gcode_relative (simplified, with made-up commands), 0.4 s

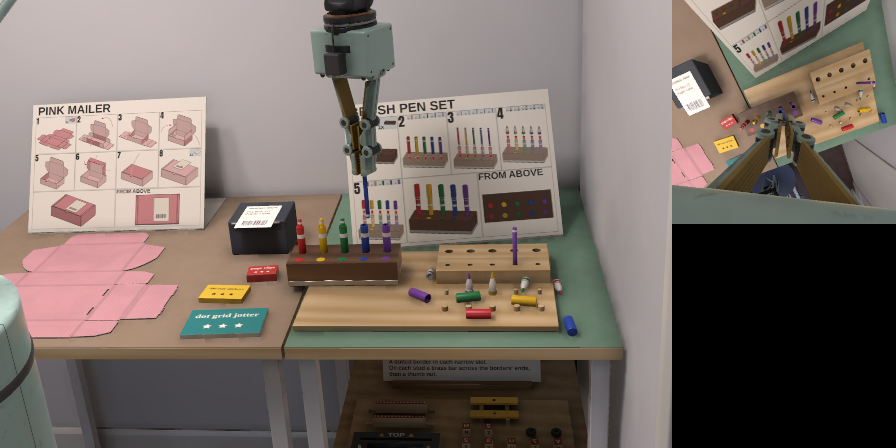R 746 -429 1015, -1 -2 -100, -50 -86 2, 6. Base. Camera -761 -641 1519, 91 16 -38, 14 -99 -9

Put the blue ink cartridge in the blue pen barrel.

G91 G1 X1.3 Y6.3 Z-6.6 A-0.1 B0.1 C-0.3 S0.5
